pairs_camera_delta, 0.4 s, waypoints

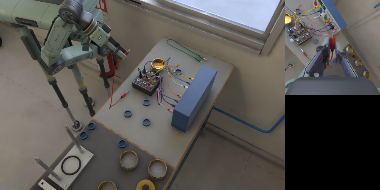R -83 -163 940, 68 54 51, 25 48 -84, 12. Base. Camera 1963, -3 -57 -82

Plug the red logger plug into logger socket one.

position x=+15 y=-4 z=-24 rotation rx=+1.5 ry=+5.1 rz=-0.6 grip=-12
